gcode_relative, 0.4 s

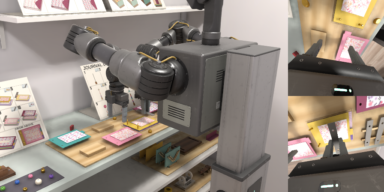R 451 -95 902, -1 0 -100, 5 -100 0, 19. L 486 58 903, 0 0 -100, -100 -5 0, 84. Base. Camera -556 946 1466, 66 -68 -32, -71 -70 1

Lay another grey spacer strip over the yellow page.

T1 G91 G1 X5.7 Y67.4 Z-0.6 A0.0 B0.0 C0.0 S14.0
T2 G91 G1 X20.6 Y83.8 Z0.1
